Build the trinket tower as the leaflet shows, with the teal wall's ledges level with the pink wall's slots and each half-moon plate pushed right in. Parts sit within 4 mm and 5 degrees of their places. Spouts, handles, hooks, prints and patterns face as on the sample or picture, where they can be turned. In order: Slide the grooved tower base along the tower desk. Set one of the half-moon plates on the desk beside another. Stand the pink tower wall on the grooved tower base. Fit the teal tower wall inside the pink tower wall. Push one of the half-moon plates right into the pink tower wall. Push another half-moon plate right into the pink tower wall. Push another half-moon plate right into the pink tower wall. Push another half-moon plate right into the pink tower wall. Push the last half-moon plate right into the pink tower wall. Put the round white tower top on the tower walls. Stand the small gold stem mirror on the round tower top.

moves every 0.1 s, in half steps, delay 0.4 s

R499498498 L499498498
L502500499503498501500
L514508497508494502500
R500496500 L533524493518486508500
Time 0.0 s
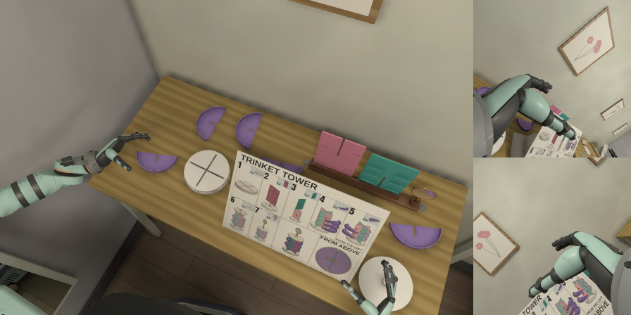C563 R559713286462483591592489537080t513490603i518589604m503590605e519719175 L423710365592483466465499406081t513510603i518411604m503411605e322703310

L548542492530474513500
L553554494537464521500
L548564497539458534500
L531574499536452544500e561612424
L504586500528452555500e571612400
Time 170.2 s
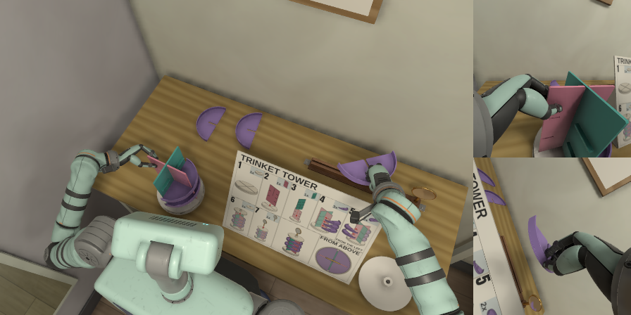C563 R573720344519596521496480598000t513535604i523542604m505545605e583694242 L421759380578557473463508408000t513468604i519457605m506457606e351773313

R400462529497478505500
R397472526499476504500
R396484520499474504500e480482565
R393494517499474504500 Lt502474486i496516492
R392506509500476502500
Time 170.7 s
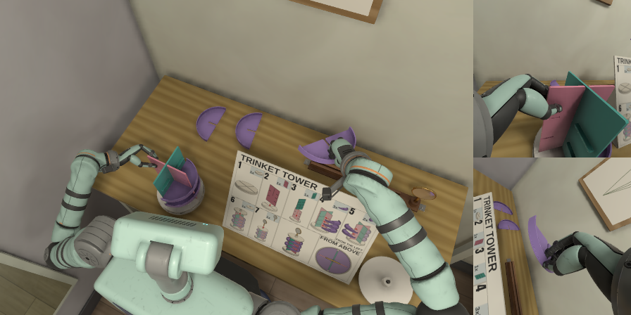C563 R551707353511598519480483597000t513535604i523542604m505545605e584690263 L421759380578557473463508408000t513468604i519457605m506457606e351773313

R394518502502476500500
R399532493504476497500
R404542486506476497500
R406552479508478498500
R410558477507480497500
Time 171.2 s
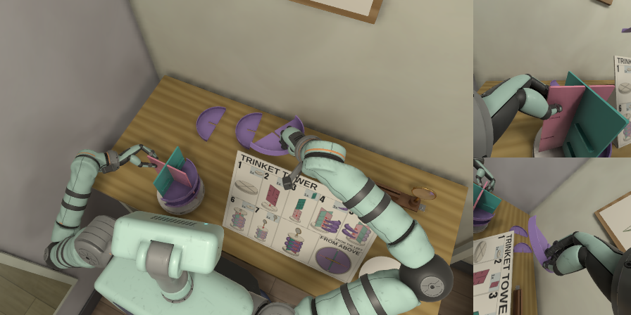C563 R519703360503598518457485589000t513535604i523542604m505545605e578686282 L421759380578557473462508408000t513468604i521457605m506457606e351773313

R417564473507480497500 Lt501474487i494515493m498516490
R421568472507480497500
R428574473507482495500
R432578474509484494500
R436582474509484494500
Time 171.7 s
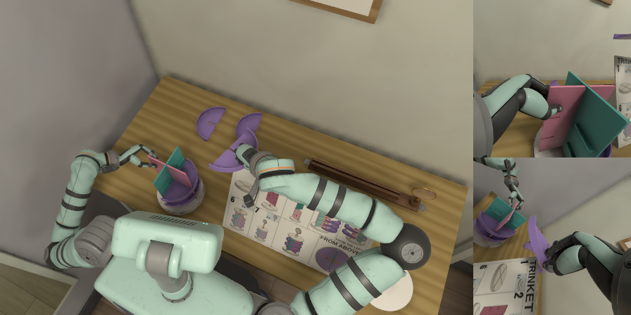C563 R493716356502597524439482577000t513535604i523542604m505545605e572688296 L421759380578557473463508408000t514468604i521457605m506457606e351773313

R443586476507486497500
R452590483507488497500
R466586490507488497500
R482568499506492497500
R495548507
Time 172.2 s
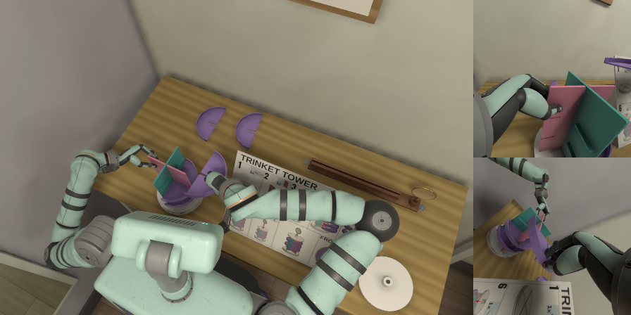C563 R473737349503595532426481565000t513535604i523542604m505545605e563697312 L421759380578556473463508408000t514468604i521457606m505457606e351773313

R501524506
R500506500
hold
hold
hold
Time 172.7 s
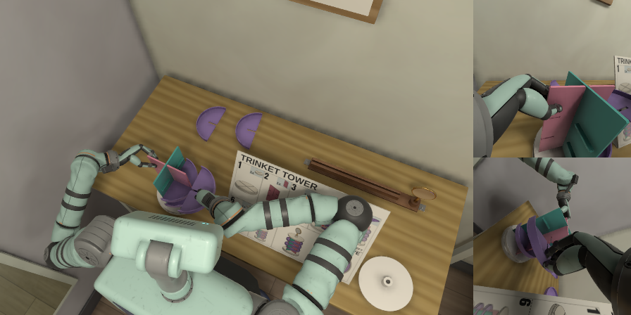C563 R465758348503593537421480557000t513535604i523542604m505545605e557715320 L421759380578556473463508408000t514468604i521457606m505457606e351773313

R496498503505504503500
R493500507507508507500
R491500508510510508500 Lt500474487i494516492
R489498508510510508500
R485498509505508507500
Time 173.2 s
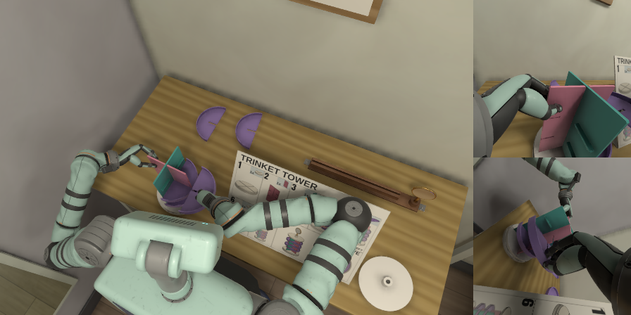C563 R465759349503593537421479558000t513535604i523542604m505545605e557717320 L421759380578556473463508408000t514468604i521457606m505457606e351773313

R484498511503504504500
R484498511
R485496509
R489496506
hold
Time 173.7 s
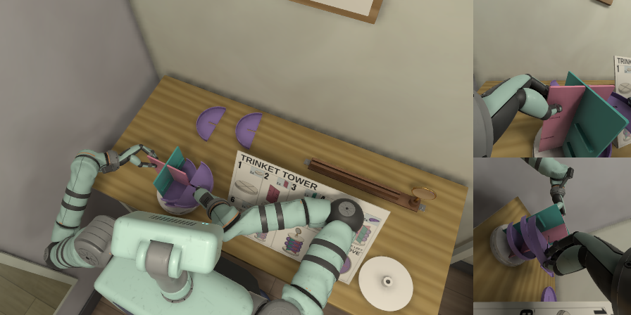C563 R462760352500590543428470562000t513535604i523542604m505545605e554723321 L421759380578556473463508408000t513468604i521457606m505457606e351773313

hold
hold
R500498502502496500500
R501500504502492502500
R496500509502492502500
R490498512
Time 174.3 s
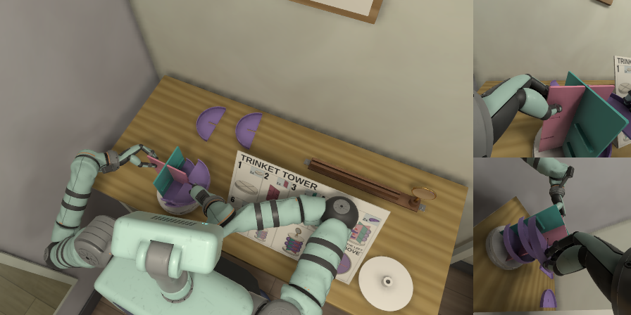C563 R460760354500590543428470562000t513534604i523542604m505545605e551723323 L421759380578556473463508408000t513468604i521457606m505457606e351773313

R484498511
R482498512 Lt500475488
R487496509
R493496503
hold
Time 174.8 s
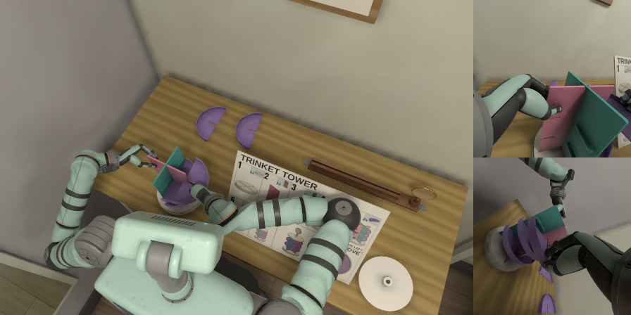C563 R459760355497590544425469558000t513534604i523542604m505545605e552724323 L421759380578556473463508408000t513468604i521457606m505457606e351773313

hold
hold
R500498502500496502500
R501498504500492502500
R499498506500492502500
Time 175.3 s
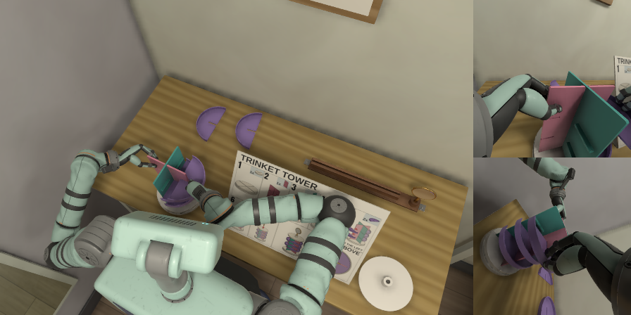C563 R456760357497590544425469558000t513535604i523542604m505545605e549724324 L421759380578556473463508408000t513468604i520457605m505457606e351773313

R495498505
R491498504500500500500
R490498502500502500500
R490498500500504500500
R492498500500506500500
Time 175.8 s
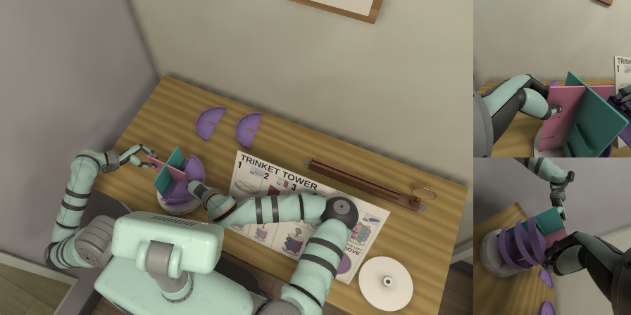C563 R456760358494590544423468555000t513535604i523542604m505545605e551724323 L421759380578556473463508408000t513468604i520457605m505457606e351773313

R491498498500506500500
R491498498500506500500
R491498498500506500500
R494498499500506500500
R494498499
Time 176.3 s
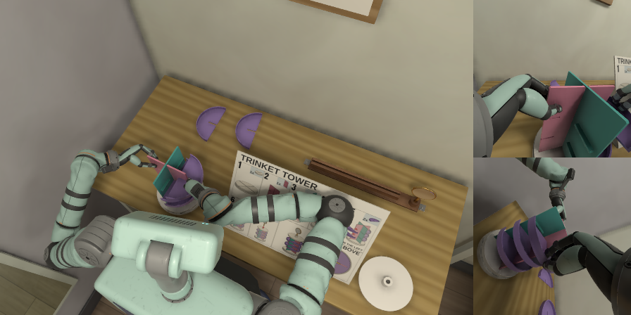C563 R455760359496590544425468558000t513534604i523542604m505545605e549725324 L421759380578556473463508408000t513468604i520457605m505457606e351773313

hold
hold
hold
R500498498t503515494i497494498m499493497
R502498498t500499500i500499500m500499500
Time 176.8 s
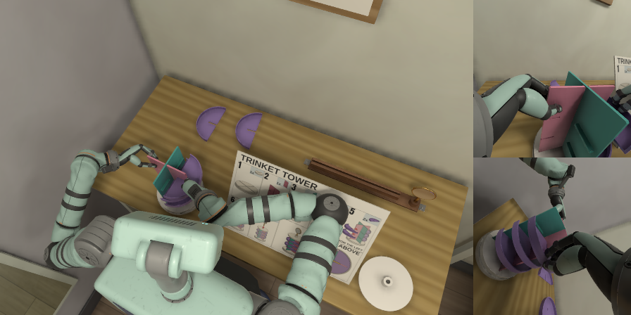C563 R453760358498590544428468561000t513534604i523542604m505545605e546725326 L421759380578556473463508408000t513468604i520457605m505457606e351773313

R502498500i500501500m500501500
R502498500500498500500t500499499i500501499m500501499
R502496498502492500500t500499499i500503499m500502499 Lt499475488i495517491
R502496498504484499500t500498500m500503500
R500496500506474499500t500491501i500509500m500509500
R500496502506466499500t500486501i498517501m500513500
R500496500506464499500t500485501i497517501m500513500
R500496500508464498500i498511501e524468487
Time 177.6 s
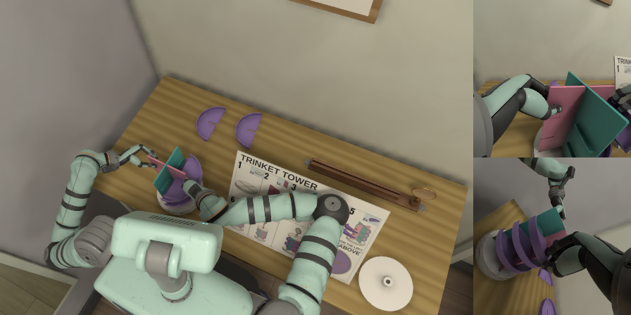C563 R453760359497589545426468559002t513532603i524545604m505548605e547725325 L421759380578556473463508408000t513468604i520457605m505457605e351773313

R500496502508464498500i498504500
R498496502506462499500
R498496502506464499500i499500500
R498494500506466499500
R496494501504472499500
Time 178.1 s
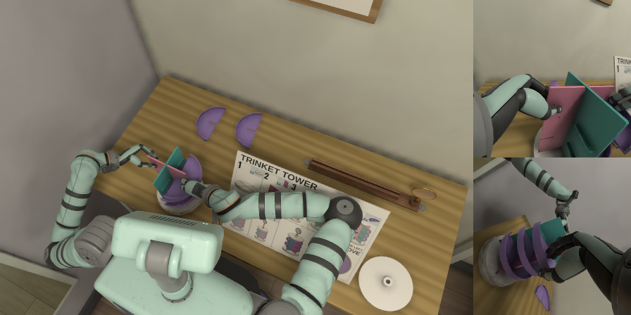C563 R453760359484587547412466532033t513517605i521563605m505562605e553720322 L421759380578556473463508408000t512468604i519457605m505457605e351773313

R494496503502482500500
R489498506502490500500
R483500507
R479500508
R479500508t499503500
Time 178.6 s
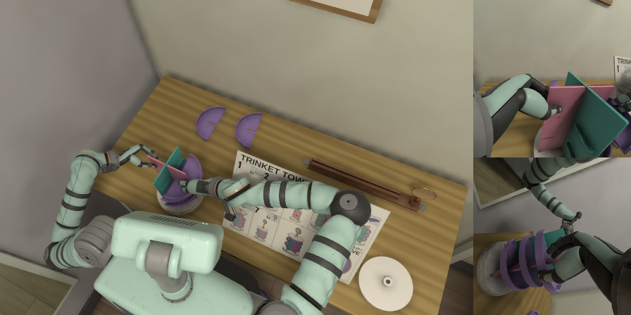C563 R452759360471584545406467501036t513515605i520564605m505563605e554706321 L421759380578556473463508408000t512468604i519457605m505457605e351773312

R485500507t499505499
R491500504t499506499
R494500501t499507499
hold
Rt499507500
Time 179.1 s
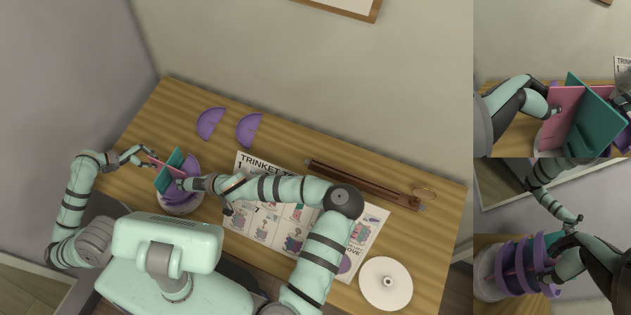C563 R449759362469584545406467497040t513511605i520564605m505563605e549703324 L421759380578556473463508408000t512468604i519457605m505457605e351773313

hold
Rt498507500
hold
Rt498507499 Lt498475488i496516492
R490498502t499506499
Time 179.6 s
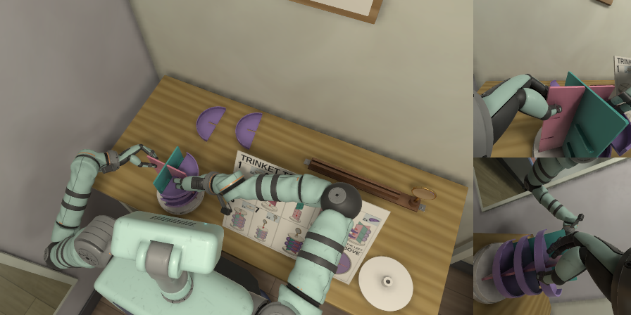C563 R448759362469584544406467497038t513513604i520564605m505563605e548703324 L421759380578556473463508408000t512468604i519457605m505457605e351773312

R487498505
R487498505
R487498505
R487498505
R489498504t499504500
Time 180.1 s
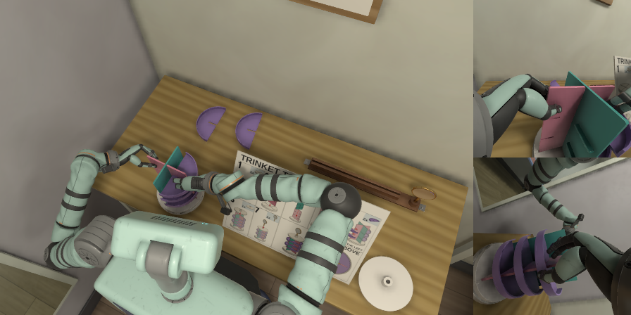C563 R448759363469584544406467497035t512516604i520564605m505563605e548704324 L421759380578556473463508408000t512469604i520457605m505457605e351773312

R490498502
hold
Rt499507499
Rt499508499
hold
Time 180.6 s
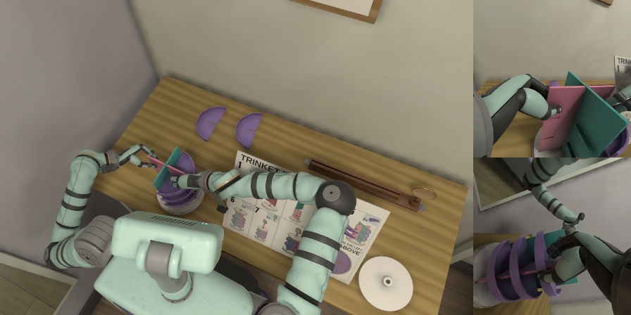C563 R445759364469584544406467497037t513514604i520564605m505563605e545703326 L421759380578556473463508408000t512469604i521458605m505457605e351773312

Rt499509499
R498500498t499503500i500497500m500497500 Lt499483493i496510495m499510494
R507498495t500507499m500497499 L500504498t500496499i499502499m500503499
R515490493t501517497i499493499m500492498 Lt500501500i500499500m500499500
R513474493t502525493i498490498m500489496 L500502498t500501500i501499500m500499500
R507456493t500499501i500501501m500501501 L500498498t499502500i501499500m500498500
R505440493500502502500t499492502i501504501 L500494498t498502500i500498500m500498500
R504428489499502504500 L494492499t498507499i501489500m500491499
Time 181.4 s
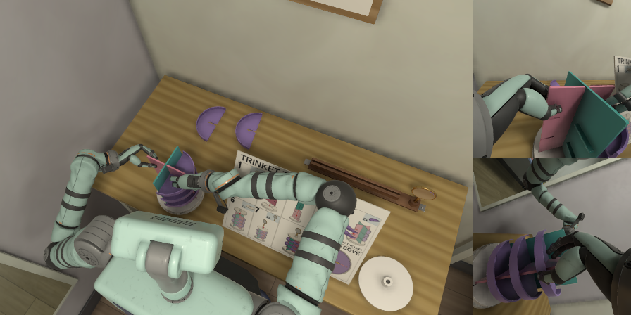C563 R446759364469584545406467497034t513515605i520561605m505562605e546703325 L421759380578557473463508408000t513469604i519457605m505457606e351773313

R503410483496504509500 L482482503t499511500i500487500m500487499
R504398477492508514500t500498500 L473474507t500508501i499489500
R503400471488510521500 L467472508t501503501m500494500
R502410467485512525500 L463468511e484480511
R502428469483514530500 L456462515e481476516
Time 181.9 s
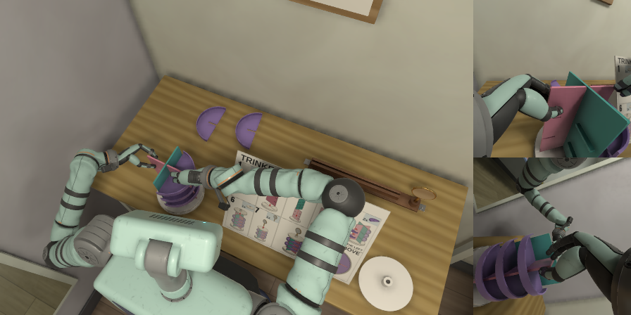C563 R448749363468584545406466497025t513521604i520559605m505559605e548691321 L420759381578557473462508408005t513472604i521454606m505454606e351772313

R507446472484516532500 L453456519502502502500
R514462475484516532500 L459452522507504505500
R518472476484514532500 L472450522514506508500
R524486479484514532500 L491454518518508511500
R531500484484514532500 L513462516521512514500
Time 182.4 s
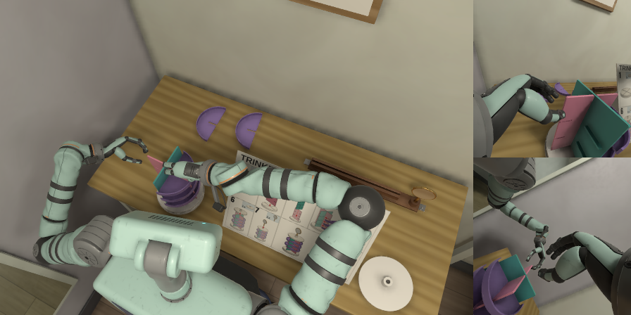C563 R448722355456581539415448512030t513518604i520561605m505561606e555685313 L410751384578557473462508408025t513479605i520442606m505442605e345766315

R545514489482514532500 L536470518526514517500
R556528495482514532500 L552478518528514517500e514488561
R565544502483514530500 L564484516528514517500e518490562
R573554506483514528500 L571490519526516519500e521486565
R574564512481516528500 L576494522526516519500e526482570
